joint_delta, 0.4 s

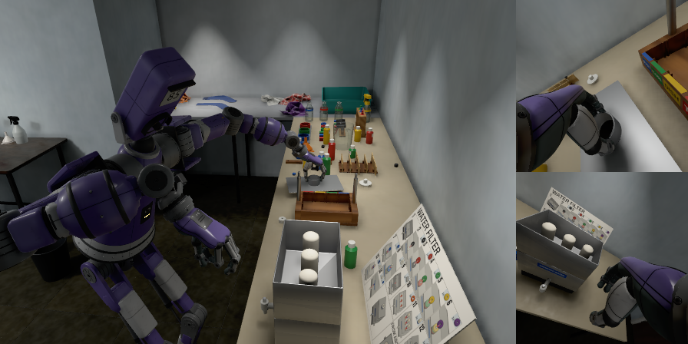R joints 151 71 -105 123 82 -74 49, 470 -249 309, 0 0 -100, 100 9 0, 45, tips 15 17 124, 24 77 125, 7 77 125, -10 40 66. L joints 122 88 -126 60 107 -28 -2, 408 704 55, 0 0 -100, -87 -50 0, 48, tips 15 -15 125, 24 -77 125, 6 -78 125, -10 -40 61. Torso joints 436. Base. Camera 831 -763 818, -39 81 -43, 91 42 -4

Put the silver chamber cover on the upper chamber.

R500500500500500500500499t500500500i500500500m500500500r500500499 L595563658562312291557485t502467491i498517497m500516495r500499496 B500500500
